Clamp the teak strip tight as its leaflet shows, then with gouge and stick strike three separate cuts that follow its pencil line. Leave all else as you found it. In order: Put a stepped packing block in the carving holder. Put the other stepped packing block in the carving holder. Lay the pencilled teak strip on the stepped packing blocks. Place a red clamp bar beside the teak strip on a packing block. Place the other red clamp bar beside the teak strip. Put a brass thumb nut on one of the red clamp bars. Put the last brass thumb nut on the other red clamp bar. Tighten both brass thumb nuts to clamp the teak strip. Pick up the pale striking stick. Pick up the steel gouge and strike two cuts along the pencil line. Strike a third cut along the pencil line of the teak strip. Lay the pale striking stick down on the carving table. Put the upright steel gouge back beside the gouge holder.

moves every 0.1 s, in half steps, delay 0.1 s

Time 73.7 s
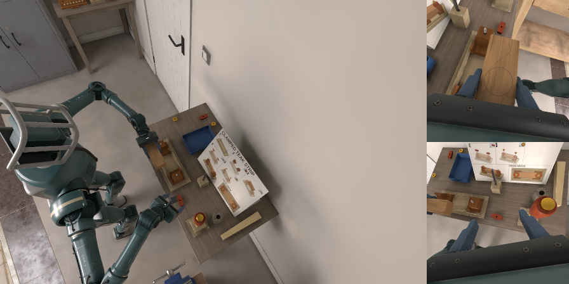C562 R489773314537579549579500439080e430751226 L450812386537571440415500447060e368771462

L495506493
L499500499
hold
hold
L507500501
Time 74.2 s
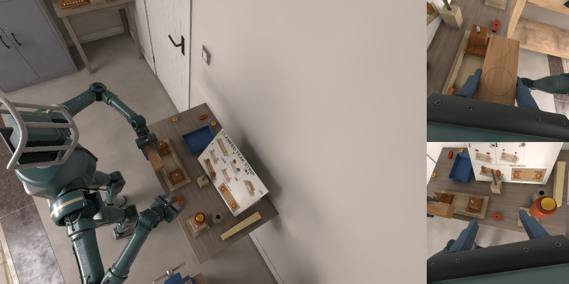C562 R489773314537579549579500439080e430751226 L449813385536571440414500449060e368772461

L517504502
L530506500501500501500
L540508501504500501500
L554510503506500503500
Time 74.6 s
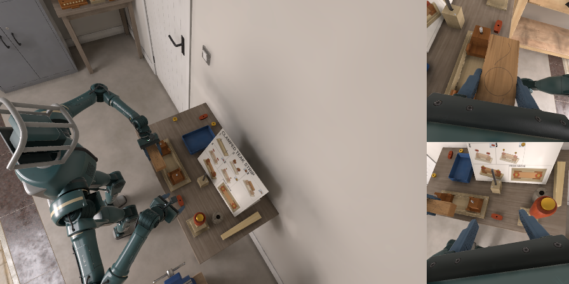C562 R489773314537579549579500439080e430751226 L454814385536572440414500449060e373773459

L561514504506500503500
L557512503504498501500
L545510504504498501500
L531506501
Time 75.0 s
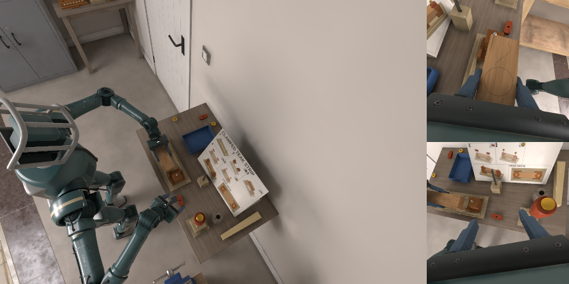C562 R489773314537579549579500439080e430751226 L466817386534575443414500449060e383773453

L520504502501500501500
L510506501
L504510501
L500512500
